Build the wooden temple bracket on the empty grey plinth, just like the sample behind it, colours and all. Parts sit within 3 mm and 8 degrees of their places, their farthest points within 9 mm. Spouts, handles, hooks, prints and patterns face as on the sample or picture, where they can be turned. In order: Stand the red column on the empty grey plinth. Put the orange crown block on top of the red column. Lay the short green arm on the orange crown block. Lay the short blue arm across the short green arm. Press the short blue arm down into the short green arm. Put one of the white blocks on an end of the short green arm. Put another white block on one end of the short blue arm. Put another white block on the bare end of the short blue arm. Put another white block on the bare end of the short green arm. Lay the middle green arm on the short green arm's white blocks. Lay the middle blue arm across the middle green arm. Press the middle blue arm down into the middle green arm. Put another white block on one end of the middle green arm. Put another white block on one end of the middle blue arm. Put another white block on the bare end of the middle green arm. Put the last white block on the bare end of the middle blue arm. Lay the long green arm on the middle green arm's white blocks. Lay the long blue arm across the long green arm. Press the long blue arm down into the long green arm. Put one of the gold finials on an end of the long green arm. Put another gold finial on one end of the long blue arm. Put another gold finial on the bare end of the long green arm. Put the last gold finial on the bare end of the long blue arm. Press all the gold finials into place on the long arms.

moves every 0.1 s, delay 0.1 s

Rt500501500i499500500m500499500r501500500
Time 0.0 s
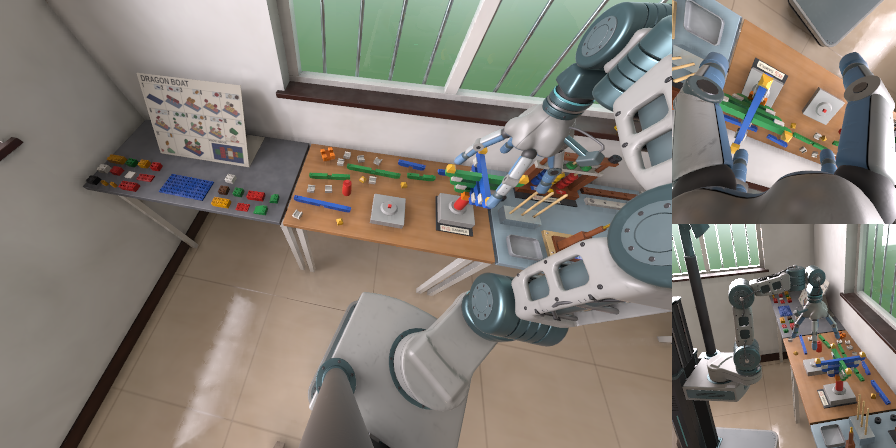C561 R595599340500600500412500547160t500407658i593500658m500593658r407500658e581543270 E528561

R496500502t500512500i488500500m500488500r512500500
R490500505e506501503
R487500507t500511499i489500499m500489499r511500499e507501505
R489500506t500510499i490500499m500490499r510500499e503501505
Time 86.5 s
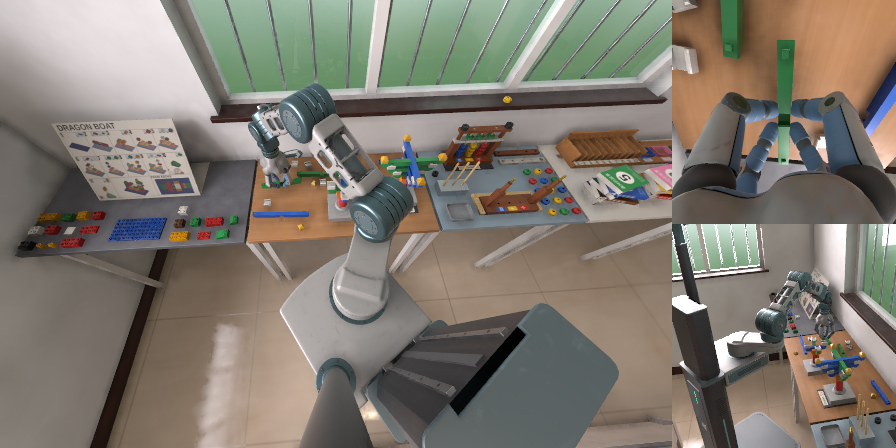C561 R441679403500600501445500416022t500480656i522500657m500521657r479500657e486572360 E464561

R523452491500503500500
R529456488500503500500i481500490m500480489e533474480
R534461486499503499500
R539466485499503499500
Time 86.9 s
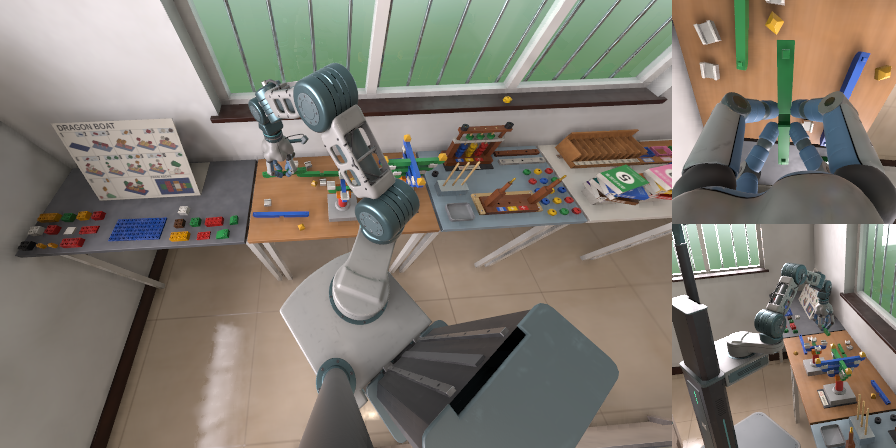C561 R451659399499600501442500419022t500480656i522500656m500521657r479500657e499560352 E464561

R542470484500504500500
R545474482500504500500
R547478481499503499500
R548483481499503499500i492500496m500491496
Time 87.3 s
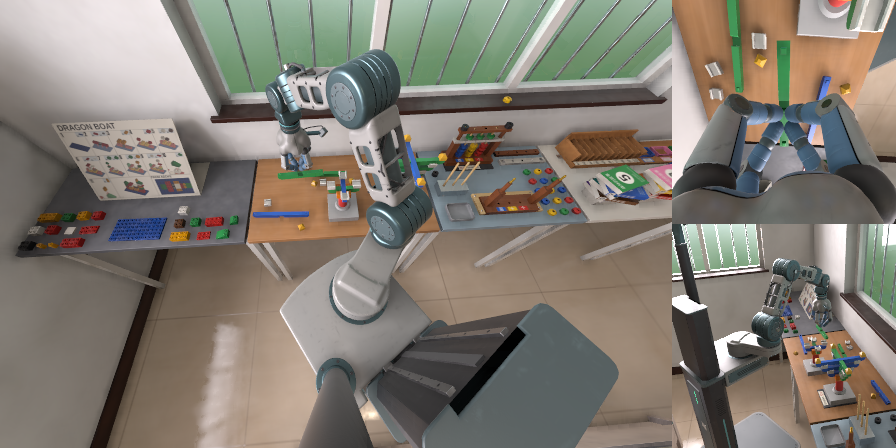C561 R469647392499600501438501422003t500488652i511500651m500510652r490500652e515551341 E464561

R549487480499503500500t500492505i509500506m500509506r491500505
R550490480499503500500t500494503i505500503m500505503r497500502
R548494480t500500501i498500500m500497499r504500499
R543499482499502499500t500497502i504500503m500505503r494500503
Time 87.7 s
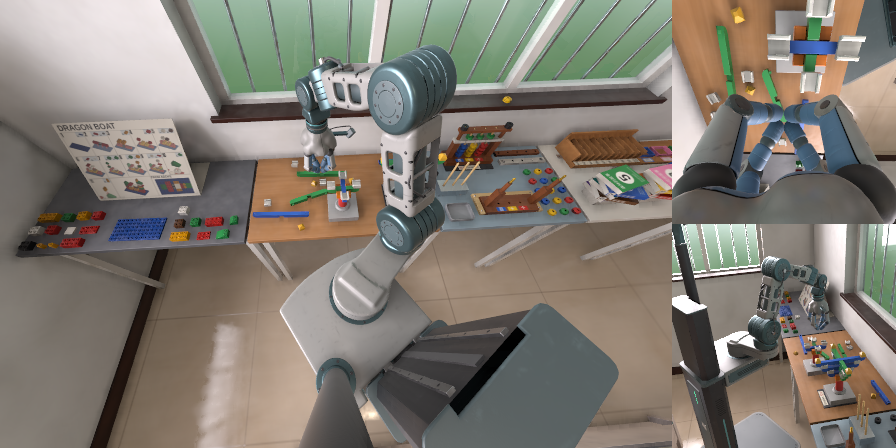C561 R490642384499600501434500424013t500483656i515500655m500515655r486500655e530546329 E464561

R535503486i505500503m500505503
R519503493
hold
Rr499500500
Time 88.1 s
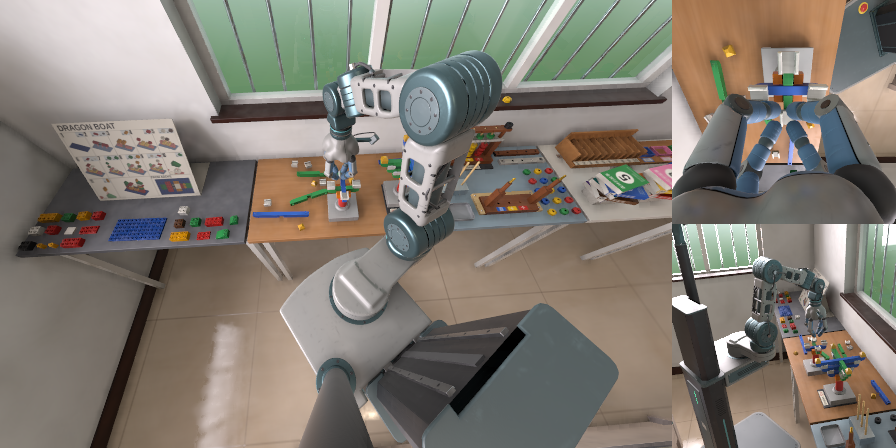C561 R501642379500600500433500425019t500481657i519500657m500518657r481500657e535545324 E464561

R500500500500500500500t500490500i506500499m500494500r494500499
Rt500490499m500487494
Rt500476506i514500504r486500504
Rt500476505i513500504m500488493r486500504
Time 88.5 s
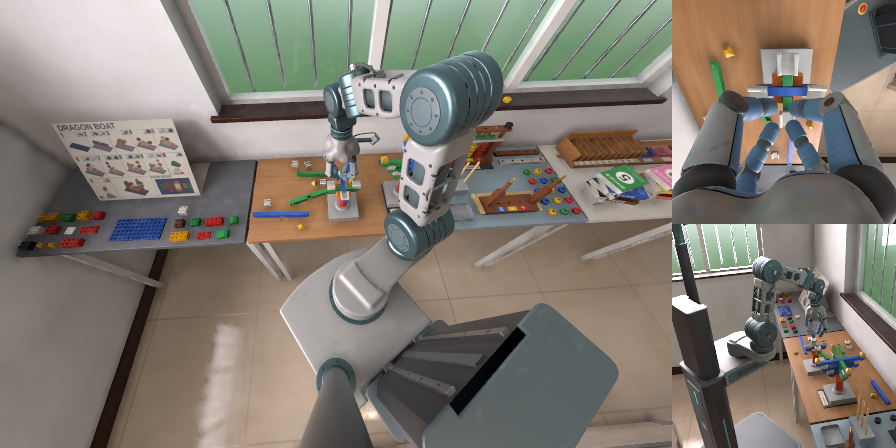C561 R502642379500600500433500425020t500472657i524500656m500511655r476500657e535545324 E464561

Rt500475504i514500504m500488493r486500504
Rt500475501i514500503m500488493r486500503
Rt500475499i514500502m500489492r486500502
Rt500475497i514500502m500489492r486500502
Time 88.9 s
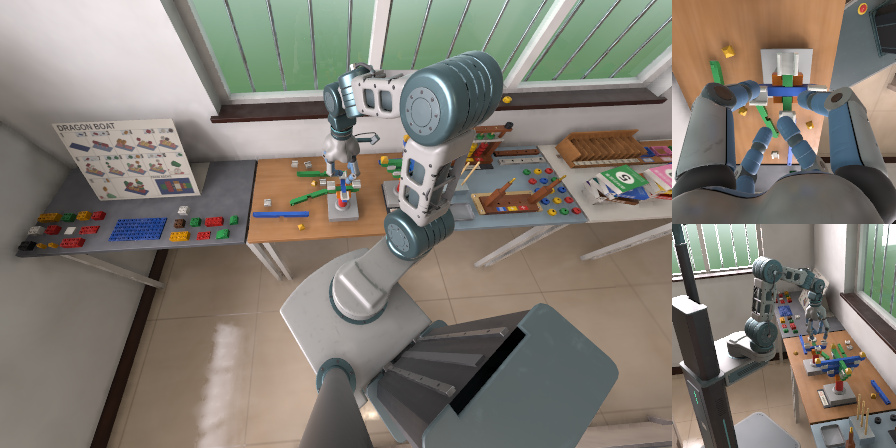C561 R502642379500600500433500425039t500439663i540500662m500497647r459500662e535545324 E464561

Rt500475495i514500501m500490491r486500501
Rt500475492i514500500m500490490r486500500
Rt500476491i514500500m500491491r485500500
Rt500477488i514500499m500492490r485500499
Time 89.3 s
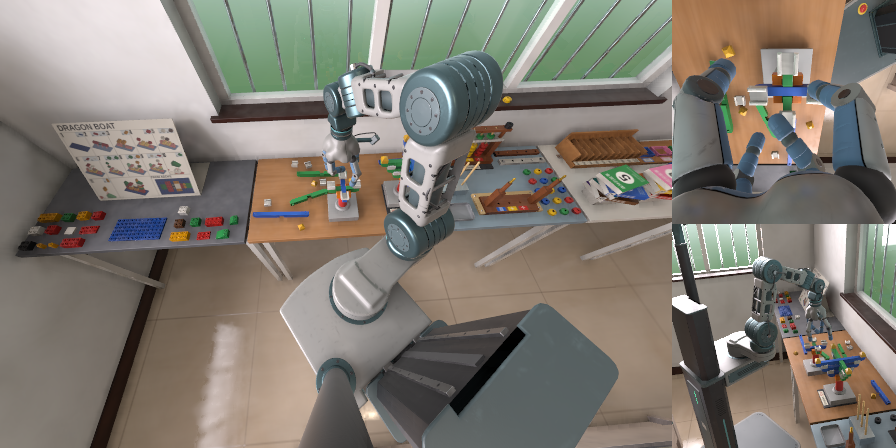C561 R502642379500600500433500425059t500407656i557500663m500486636r443500663e535545324 E464561

Rt500478487i514500499m500494492r485500499
Rt500480486i514500498m500496493r486500498
Rt500486489i514500497m500497494r486500497
Rt500491493i514500497m500498495r486500497
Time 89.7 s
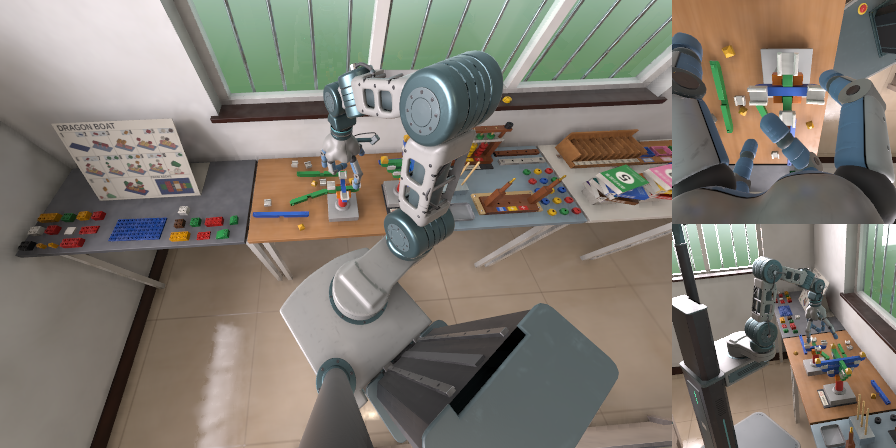C561 R502642379500600500433500425080t500380641i573500662m500479627r426500662e535545324 E464561

R499500500i514500496m500498495r486500496
Ri512500497m500499495r487500496
Ri509500497m500499495r489500496
Ri507500498m500499495r492500497
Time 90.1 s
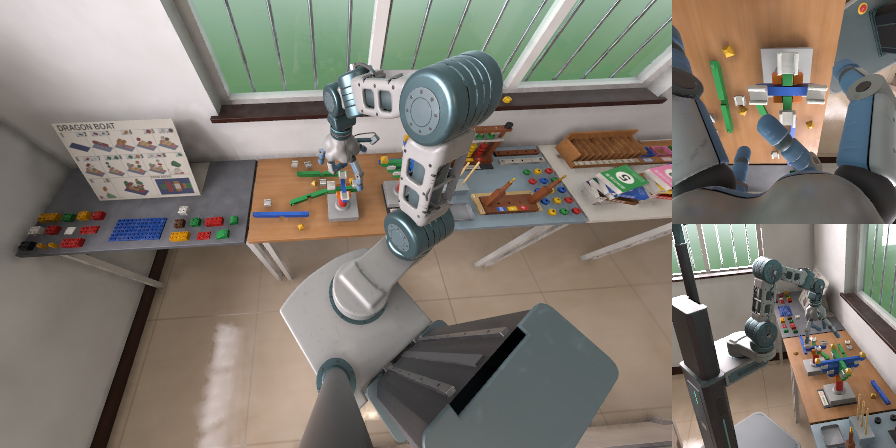C561 R501642379500600500433500425084t500374636i588500658m500477621r410500658e535545324 E464561

Ri506500498m500499495r494500498
Rm500499496r495500499
Ri504500499m500500496r496500499
Ri504500499m500500495r496500498
